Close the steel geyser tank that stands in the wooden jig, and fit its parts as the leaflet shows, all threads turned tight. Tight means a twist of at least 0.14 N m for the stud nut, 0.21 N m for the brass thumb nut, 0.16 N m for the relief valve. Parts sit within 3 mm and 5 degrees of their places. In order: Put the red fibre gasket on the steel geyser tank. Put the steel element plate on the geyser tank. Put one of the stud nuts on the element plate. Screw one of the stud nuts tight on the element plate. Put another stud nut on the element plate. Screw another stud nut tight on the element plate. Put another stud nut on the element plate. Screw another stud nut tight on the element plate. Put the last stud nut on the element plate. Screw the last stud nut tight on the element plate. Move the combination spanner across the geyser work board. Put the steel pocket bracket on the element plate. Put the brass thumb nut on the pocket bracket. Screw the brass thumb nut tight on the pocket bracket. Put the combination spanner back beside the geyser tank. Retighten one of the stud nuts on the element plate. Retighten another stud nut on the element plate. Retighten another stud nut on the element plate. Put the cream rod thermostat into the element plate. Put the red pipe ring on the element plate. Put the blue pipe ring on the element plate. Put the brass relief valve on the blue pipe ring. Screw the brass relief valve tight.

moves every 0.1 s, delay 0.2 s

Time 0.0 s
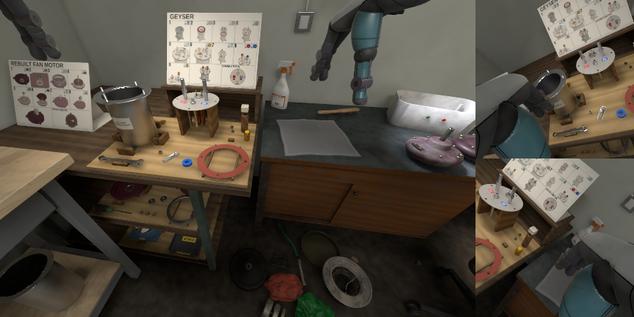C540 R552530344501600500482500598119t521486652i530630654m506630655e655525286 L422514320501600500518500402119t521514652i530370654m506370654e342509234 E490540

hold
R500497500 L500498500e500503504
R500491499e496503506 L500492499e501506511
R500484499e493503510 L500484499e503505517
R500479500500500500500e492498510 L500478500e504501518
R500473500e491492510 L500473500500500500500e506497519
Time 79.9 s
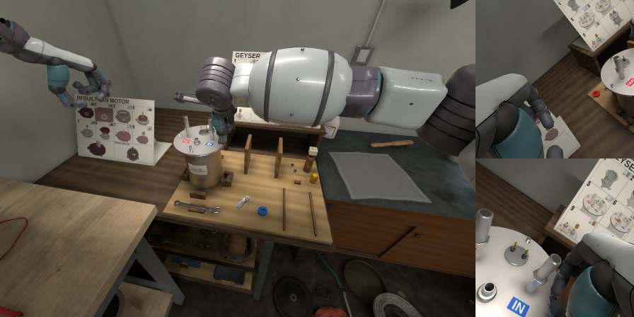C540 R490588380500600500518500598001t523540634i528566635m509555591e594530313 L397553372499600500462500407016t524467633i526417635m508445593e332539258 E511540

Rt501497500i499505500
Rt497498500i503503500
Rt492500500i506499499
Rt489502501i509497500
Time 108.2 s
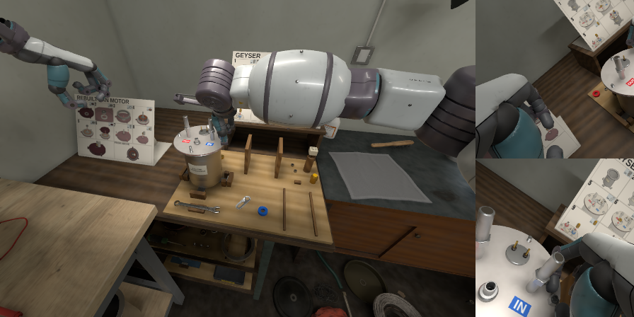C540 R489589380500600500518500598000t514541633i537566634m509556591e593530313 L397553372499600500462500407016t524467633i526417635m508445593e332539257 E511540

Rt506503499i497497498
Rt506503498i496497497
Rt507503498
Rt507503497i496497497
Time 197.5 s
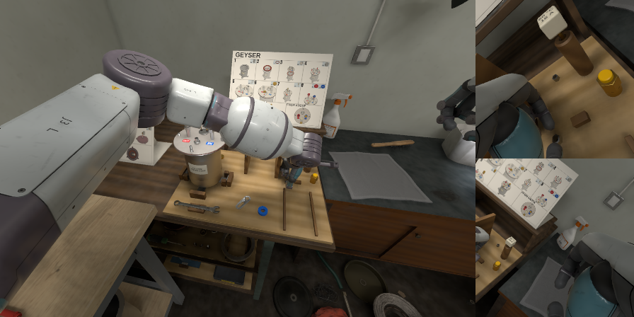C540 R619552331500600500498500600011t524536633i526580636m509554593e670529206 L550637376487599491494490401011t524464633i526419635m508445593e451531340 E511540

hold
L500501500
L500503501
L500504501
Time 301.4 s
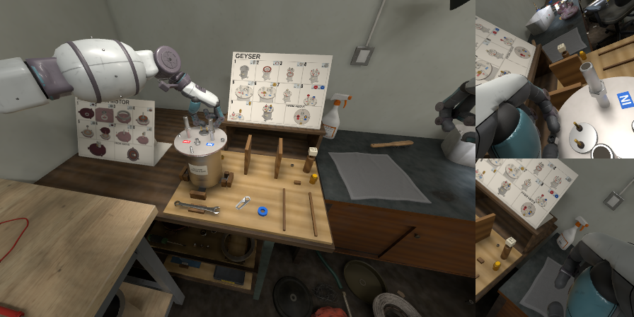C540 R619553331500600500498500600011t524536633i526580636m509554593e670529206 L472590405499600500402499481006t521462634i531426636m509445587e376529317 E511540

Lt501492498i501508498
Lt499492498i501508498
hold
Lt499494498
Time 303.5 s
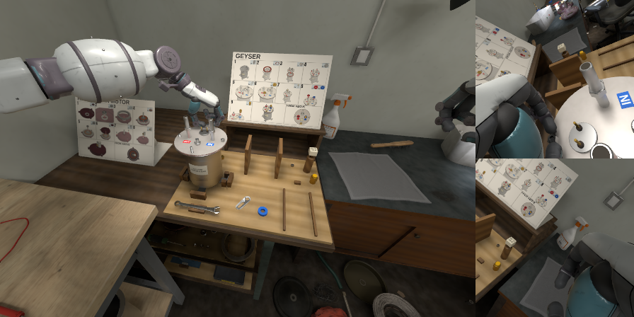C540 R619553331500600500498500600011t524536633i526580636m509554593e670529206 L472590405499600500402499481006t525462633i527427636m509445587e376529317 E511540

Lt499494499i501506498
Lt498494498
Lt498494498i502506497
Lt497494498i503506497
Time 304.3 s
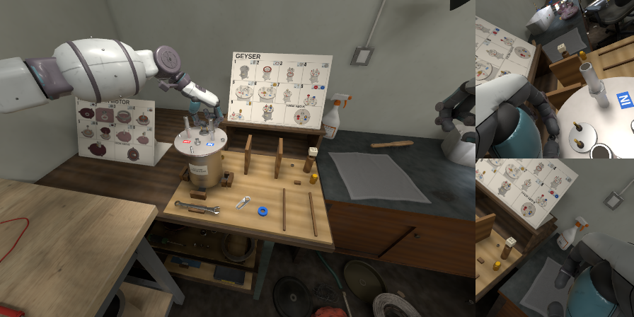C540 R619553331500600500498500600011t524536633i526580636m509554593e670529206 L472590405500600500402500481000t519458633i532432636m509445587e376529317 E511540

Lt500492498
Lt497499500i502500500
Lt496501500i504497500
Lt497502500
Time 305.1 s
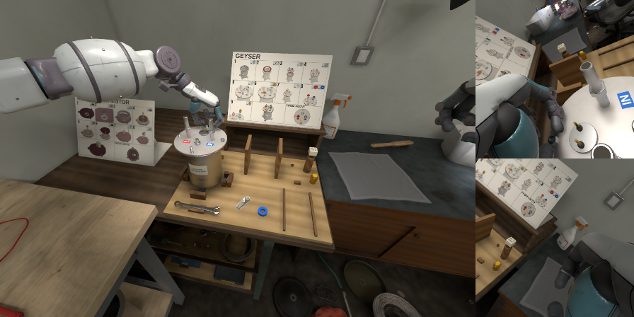C540 R619553331500600500498500600011t524536633i526580636m509554593e670529206 L472590405499600500402499481002t513459634i537430636m509445587e376529317 E511540

Lt506499499i495501499
Lt503495499i499506499
Lt501492498i501508498
Li501507498
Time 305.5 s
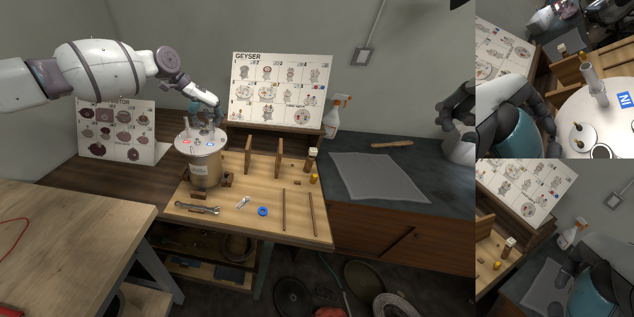C540 R619553331500600500498500600011t524536633i526580636m509554593e670529206 L472590405499600500402499481004t525461633i527429635m509445587e376529317 E511540

Lt499494499
Lt498494499i502506498
Lt497494498
Lt497493498i503506498
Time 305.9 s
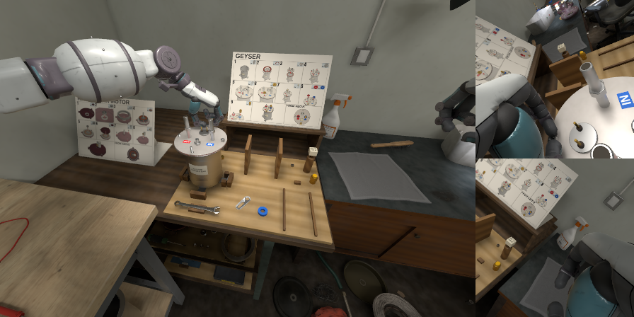C540 R619553331500600500498500600011t524536633i526580636m509554593e670529206 L472590405499600500402499481001t524459634i528431636m509445587e376529317 E511540

Lt497493498i503507497
Lt497492498i503507497
Lt497492498i502508497
Lt499492498
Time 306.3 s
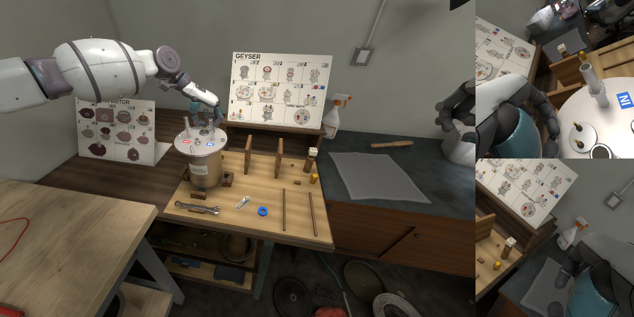C540 R619553331500600500498500600011t524536633i526580636m509554593e670529206 L472590405500600500402499481000t519458634i532432636m509445587e376529317 E511540

Lt497498500i502502500
Lt496500500i503499500
Lt496502500i504497500
Lt499504500i501496500
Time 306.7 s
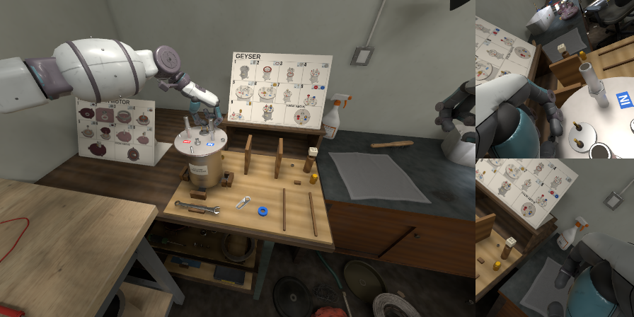C540 R619553331500600500498500600011t524536633i526580636m509554593e670529206 L472590405500600500402500481000t514456634i536434636m509445587e376529317 E511540

Lt505506500i496494500
Lt510505500i491494500
Lt511504500i490496500
Lt508501499i494500499
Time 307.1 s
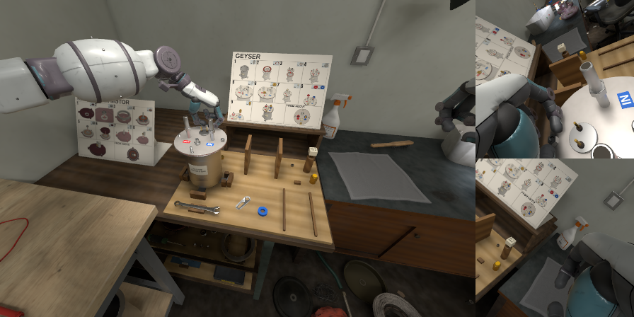C540 R619553331500600500498500600011t524536633i526580636m509554593e670529206 L472590405499600500402499481005t518462634i533427636m509445587e376529317 E511540

Lt504496499i498504499
Lt502492498i501508498
Lt501492499i501508499
Lt499494499i501506498
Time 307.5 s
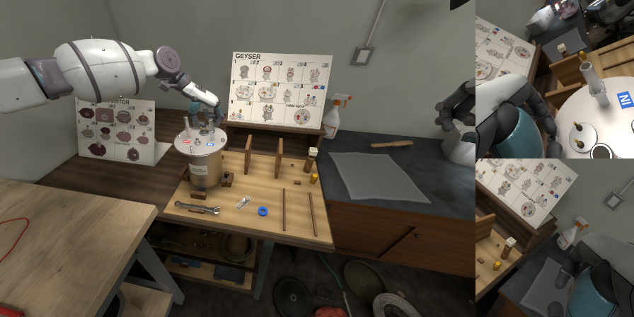C540 R619553331500600500498500600011t524536633i526580636m509554593e670529206 L472590405499600500402499481004t525461633i527429635m509445587e376529317 E511540

Lt498494499
Lt498494498i502506497
Lt497494498
Lt497493498i503507498
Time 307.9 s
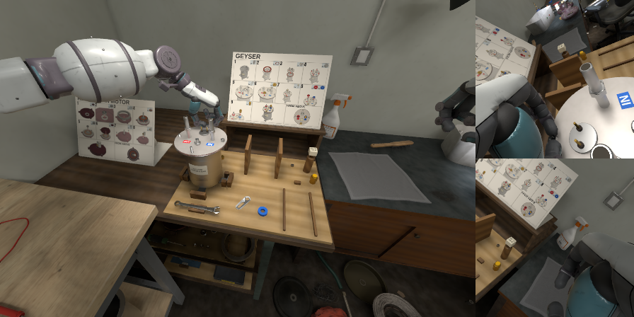C540 R619553331500600500498500600011t524536633i526580636m509554593e670529206 L472590405499600500402499481000t523459634i528431636m509445587e376529317 E511540

Lt496492498i503507497
Lt497492498i503508497
Lt498492498
Lt500492498i500507497
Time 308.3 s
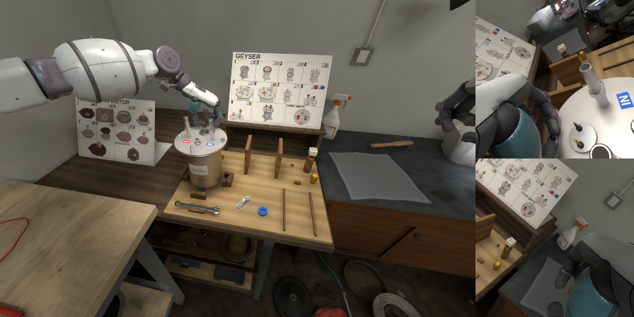C540 R619553331500600500498500600011t524536633i526580636m509554593e670529206 L472589405500600500402499481000t517457634i534433636m509445587e376529317 E511540

Lt497500500i503500500
Lt495502500i503497500
Lt497503500i502495500
Lt502505500i498494500
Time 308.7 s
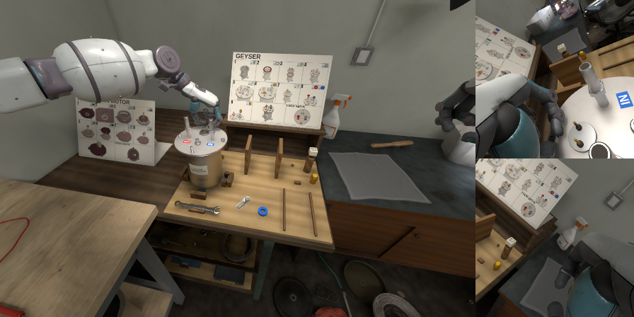C540 R619553331500600500498500600011t524536633i526580636m509554593e670529206 L472590405500600500402500481000t513456633i537434636m509445587e376529317 E511540

Lt509505500i493494500
Lt512505500i490495500
Lt510502500i492498500
Lt505499499i496503499
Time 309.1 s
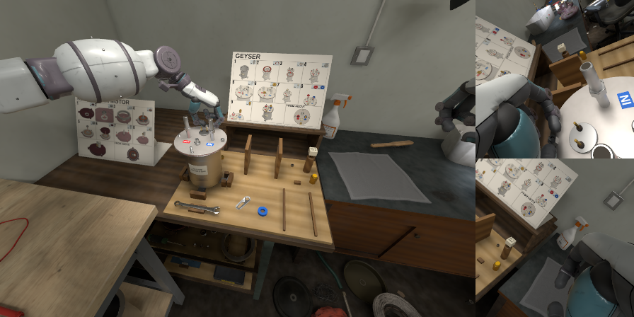C540 R619553331500600500498500600011t524536633i526580636m509554593e670529206 L472590405499600500402499481006t520462633i531426636m509445587e376529317 E511540

Lt502494499i500507499
Lt501492498i501508498
Lt499493499i501507499
hold
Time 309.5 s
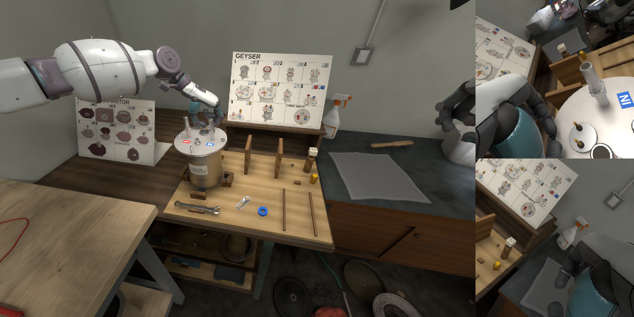C540 R619553331500600500498500600011t524536633i526580636m509554593e670529206 L472590405499600500402499481002t525460633i528430635m509445587e376529317 E511540

Lt498494499i502506498
Lt497494498
Lt496493498i503506497
Li503507497
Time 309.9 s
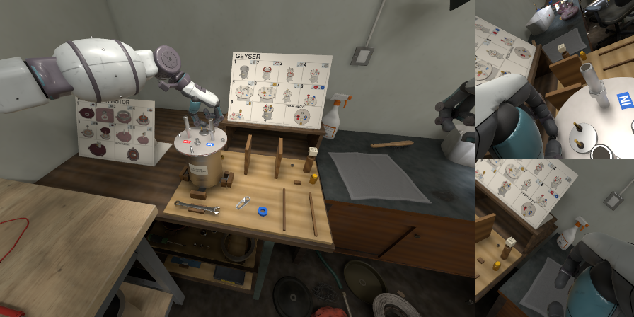C540 R619553331500600500498500600011t524536633i526580636m509554593e670529206 L472589405499600500402499481000t523459634i528431637m509445587e376529317 E511540

Lt497492498i503507497
Lt498492498i502508497
hold
Lt497498500i502501500
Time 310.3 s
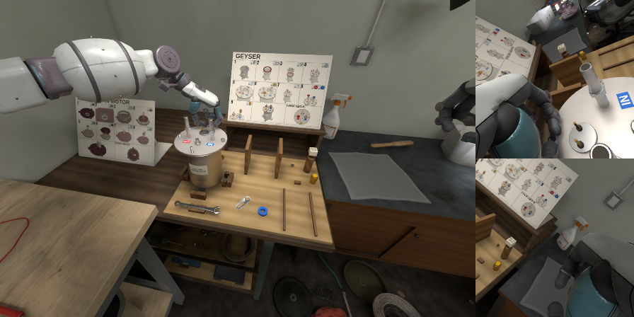C540 R619553331500600500498500600011t524536633i526580636m509554593e670529206 L472589405500600500402500481000t518457634i534433636m509445587e376529317 E511540

Lt496501500i503497500
Lt496502500i503496500
Lt500504500i500495500
Lt506505500i495494500
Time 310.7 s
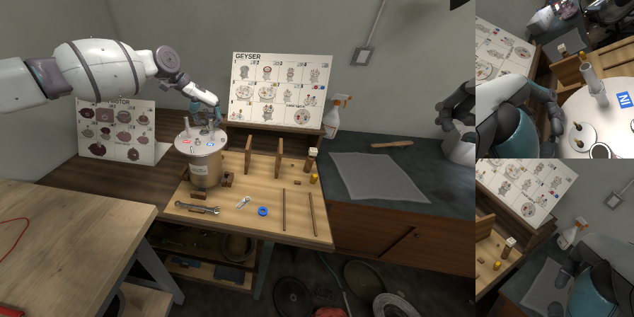C540 R619553331500600500498500600011t524536633i526580636m509554593e670529206 L472590405500600500402499481000t512457634i538432636m509445587e376529317 E511540

Lt511505500i491495500
Lt511504500i491497500
Lt507501499i494501499
Lt503496499i498505499
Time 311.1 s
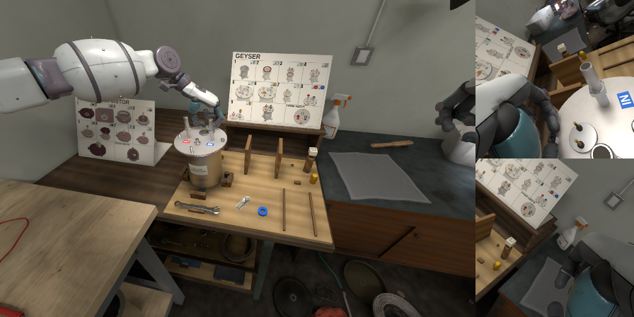C540 R619553331500600500498500600011t524536633i526580636m509554593e670529206 L472590405499600500402499481006t521462634i531426636m509445587e376529317 E511540

Lt501492498i500508498
Lt499492498i501507498
Lt499494499i501506498
Lt498495499
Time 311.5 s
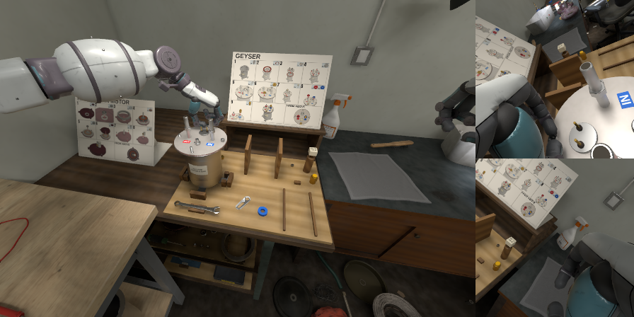C540 R619553331500600500498500600011t524536633i526580636m509554593e670529206 L472590405499600500402499481001t525459633i527430635m509445587e376529317 E511540

Lt497494499i502506498
Lt497494498i504506498
Lt496493498i504507497
Lt496492498i503507497
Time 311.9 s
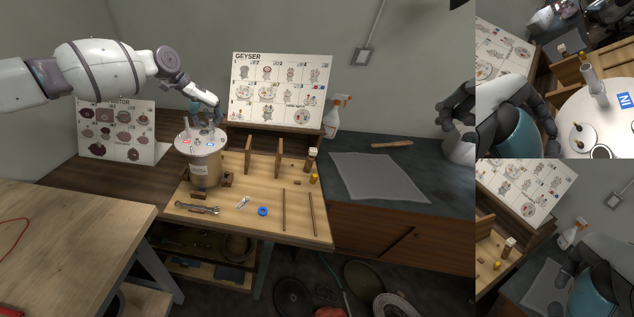C540 R619553331500600500498500600011t524536633i526580636m509554593e670529206 L472589405500600500402499481000t522458634i529431636m509445587e376529317 E511540

Lt497492498i501507497
Lt499492498i501507497
Lt497498500i502502500
Lt496500500i503499500
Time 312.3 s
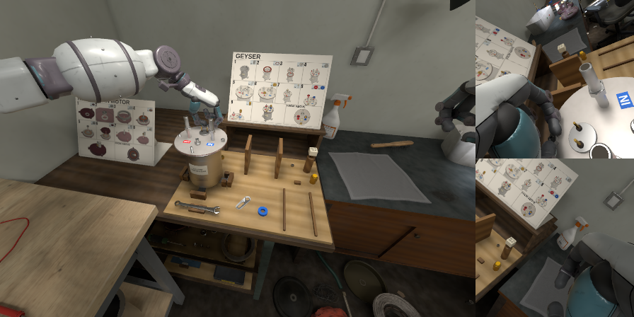C540 R619553331500600500498500600011t524536633i526580636m509554593e670529206 L472589405500600500402499481000t516456634i535434636m509445587e376529317 E511540

Lt495502500i503497500
Lt498503500i502496500
Lt504505500i497495500
Lt510505500i492494500
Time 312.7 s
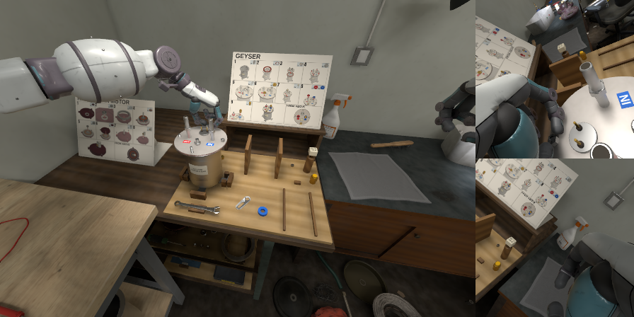C540 R619553331500600500498500600011t524536633i526580636m509554593e670529206 L472590405499600500402499481000t512457633i538432636m509445587e376529317 E511540

Lt512504500i490496500
Li493499500
Lt504498499i497503499
Lt502494498i500507498
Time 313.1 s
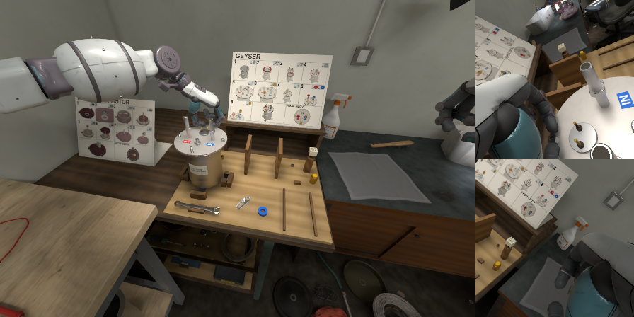C540 R619553331500600500498500600011t524536633i526580636m509554593e670529206 L472590405499600500402499481006t524462634i528426636m509445587e376529317 E511540

Lt501492498i501508498
Lt500494499
Lt499495499i501506498
Lt498494499i502506498
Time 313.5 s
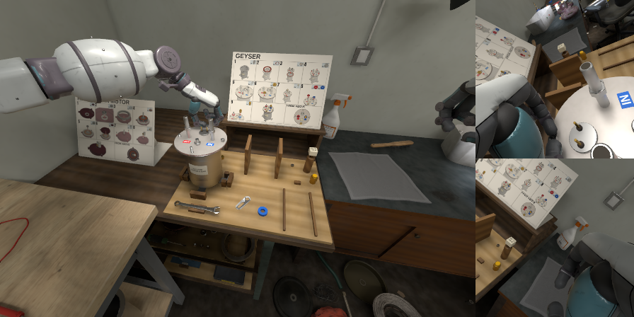C540 R619553331500600500498500600011t524536633i526580636m509554593e670529206 L472590405499600500402499481001t525459633i527430635m509445587e376529317 E511540

Lt497494499i503506498
Lt496493498i503506497
Lt496493498i503507497
Lt497492498i502507497
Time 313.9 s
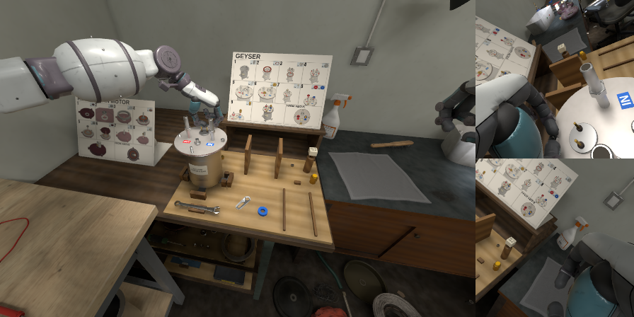C540 R619553331500600500498500600011t524536633i526580636m509554593e670529206 L472589405499600500402499481000t521458634i530431636m509445587e376529317 E511540

Lt498492498i501508497
Li500507497
Lt497499500i503501500
Lt496501500i504497500
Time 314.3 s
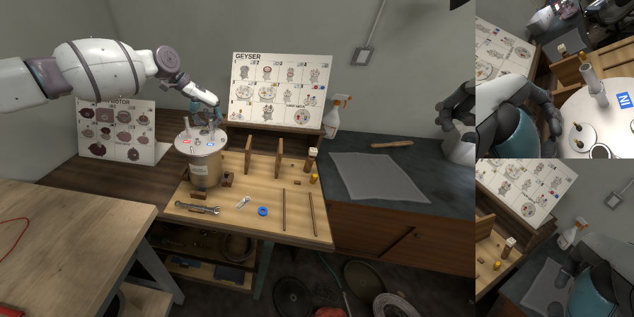C540 R619553331500600500498500600011t524536633i526580636m509554593e670529206 L472589405500600500402499481000t516456634i535434636m509445587e376529317 E511540

Lt496503500
Lt501505500i499495500
Lt507506500i494494500
Lt511505500i490495500
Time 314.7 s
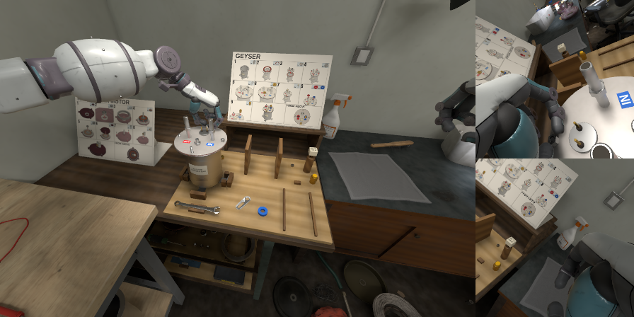C540 R619553331500600500498500600011t524536633i526580636m509554593e670529206 L472590405499600500402499481000t512458634i538431636m509445587e376529317 E511540

Lt510502500i491498500
Lt506499499i495502499
Lt503495499i499506499
Lt501492498i501508498
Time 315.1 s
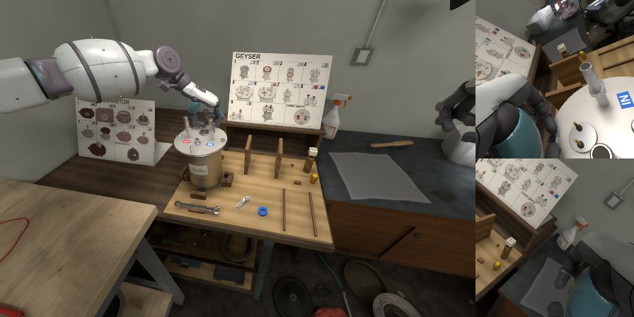C540 R619553331500600500498500600011t524536633i526580636m509554593e670529206 L472590405499600500402499481007t524463633i528426636m509445587e376529317 E511540

Lt500493499i501507498
Lt499494499
Lt498495499
Lt497494498i502506497
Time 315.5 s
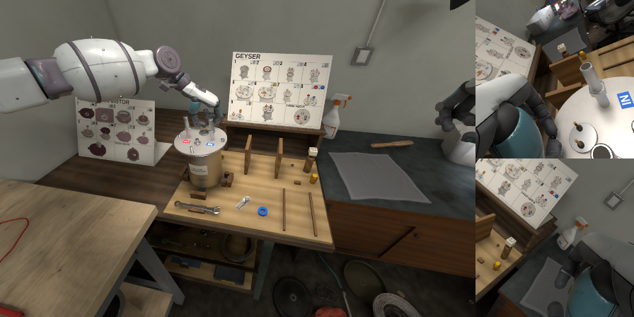C540 R619553331500600500498500600011t524536633i526580636m509554593e670529206 L472590405499600500402499481000t525459633i527431636m509445587e376529317 E511540

Lt497494498i504506498
Lt496493498i504507498
Lt496492498i503508497
Li502508497
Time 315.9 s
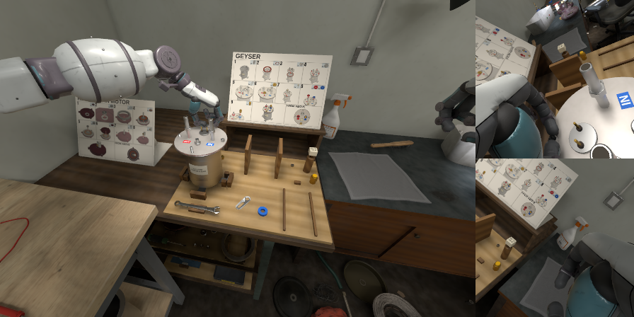C540 R619553331500600500498500600011t524536633i526580636m509554593e670529206 L472589405500600500402499481000t520458633i531431636m509445587e376529317 E511540

Lt499492498
Lt497498500i502501500
Lt496501500i503498500
Lt496502500i503496500
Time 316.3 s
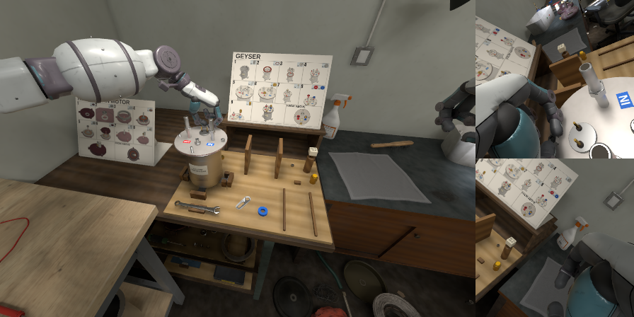C540 R619553331500600500498500600011t524536633i526580636m509554593e670529206 L472589405500600500402499481000t515456633i536435636m509445587e376529317 E511540

Lt499504500i501496500
L500500500t505505500i496495500
Lt510505500i491495500
Lt511504500i490496500
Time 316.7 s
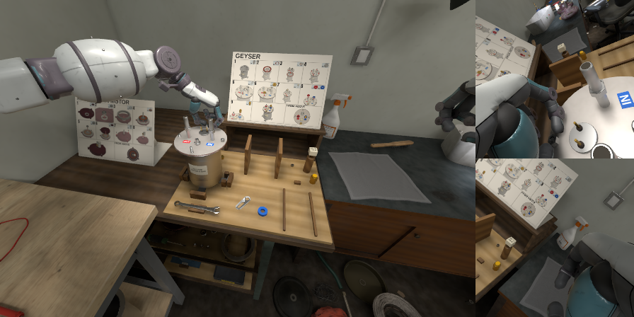C540 R619553331500600500498500600011t524536633i526580636m509554593e670529206 L472590405499600500402499481002t514459633i537430636m509445587e376529317 E511540

Lt508501500i494499500
Lt504497499i498504499
Lt501493498i500508498
Lt501492498i501508498
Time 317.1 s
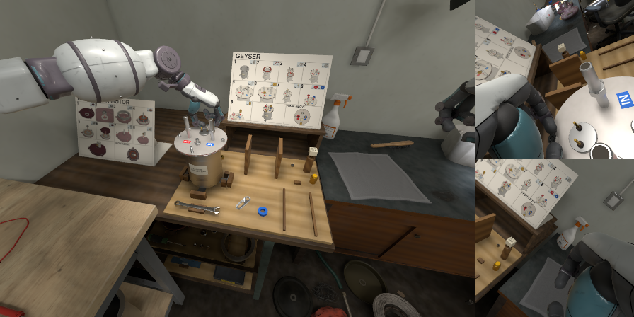C540 R619553331500600500498500600011t524536633i526580636m509554593e670529206 L472590405499600500402499481006t525462633i527427636m509445587e376529317 E511540

Lt499494499
Lt498495499
Lt497494499i502506498
Lt497494498i503506497
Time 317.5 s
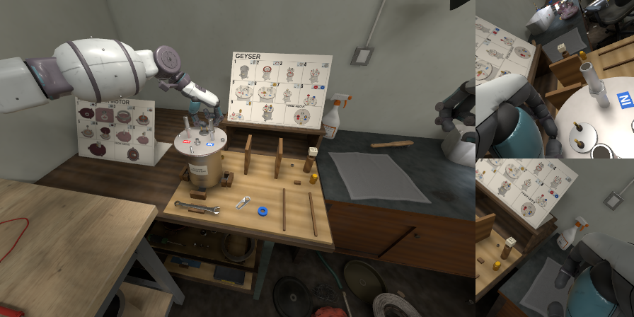C540 R619553331500600500498500600011t524536633i526580636m509554593e670529206 L472590405499600500402499481000t524458633i527431636m509445587e376529317 E511540

Lt497493498i504507497
Lt497493498
Lt497492498i502508497
hold
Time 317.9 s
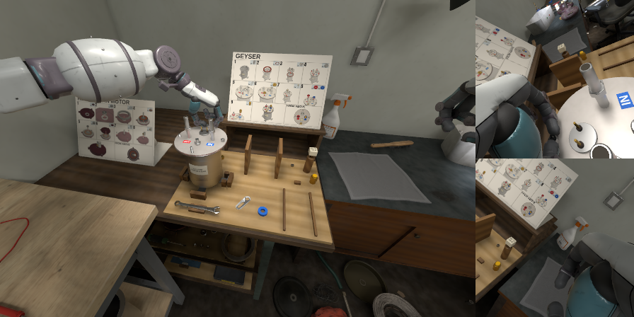C540 R619553331500600500498500600011t524536633i526580636m509554593e670529206 L472589405499600500402499481000t520457633i532432636m509445587e376529317 E511540

Lt499492498i500507497
Lt497500500i503500500
Lt495502500i503497500
Lt497504500i503495500
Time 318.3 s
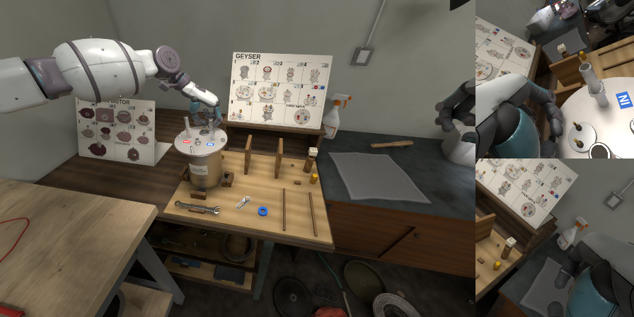C540 R619553331500600500498500600011t524536633i526580636m509554593e670529206 L471589405500600500402499481000t515455633i536435636m509445587e376529317 E511540

Lt502505500i498494500
Lt508505500i493494500
Lt511504500i489495500
Lt509502500i492498500
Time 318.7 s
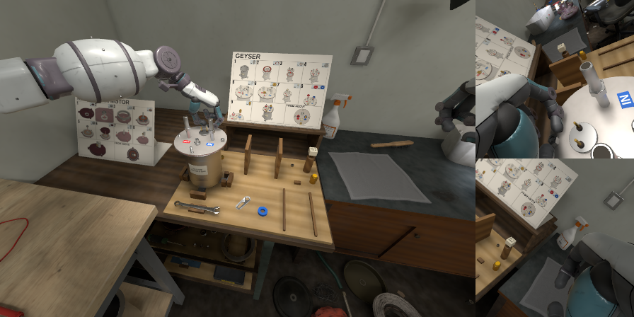C540 R619553331500600500498500600011t524536633i526580636m509554593e670529206 L472590405499600500402499481004t516460633i535428636m509445587e376529317 E511540

Lt505499499i496503499
Lt503495499i500507499
Lt501492498i501508498
Lt500493499i501507498
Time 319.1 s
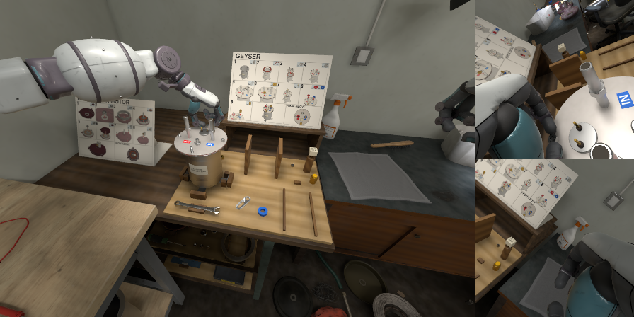C540 R619553331500600500498500600011t524536633i526580636m509554593e670529206 L472590405499600500402499481003t525460633i527429635m509445587e376529317 E511540

Lt499495499
Lt498495499i502506498
Lt497494498i503506497
Lt496494498i503507497
Lt496493498i503507497
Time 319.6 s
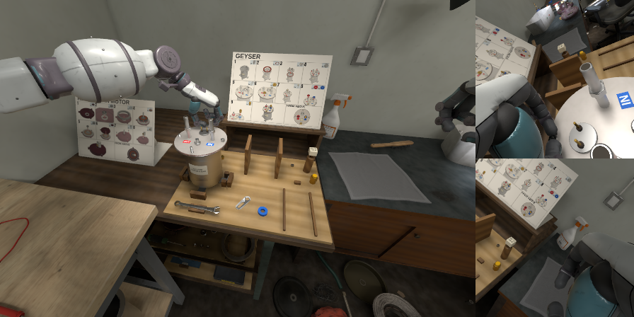C540 R619553331500600500498500600011t524536633i526580636m509554593e670529206 L472589405500600500402499481000t524458633i528431636m509445587e376529317 E511540

Lt497492498i503508497
Lt498492498
Lt499492498i500507497
Lt497499500i502501500
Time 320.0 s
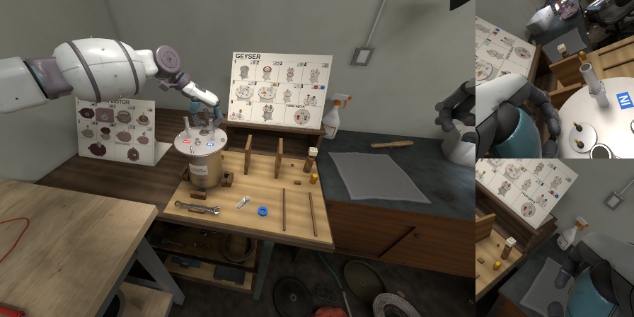C540 R619553331500600500498500600011t524536633i526580636m509554593e670529206 L472589405499600500402499481000t518457633i534433636m509445587e376529317 E511540

Lt495501500i503498500
Lt495503500i503496500
Lt500504500i501495500
Lt506506500i495494500
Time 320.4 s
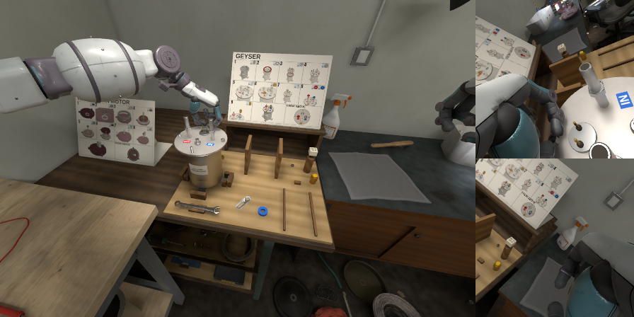C540 R619553331500600500498500600011t524536633i526580636m509554593e670529206 L472590405499600500402499481000t513456633i537433636m509445587e376529317 E511540

Lt511505500i490495500
Lt511504500i490496500
Lt507500500i494501500
Lt503496499i498505499
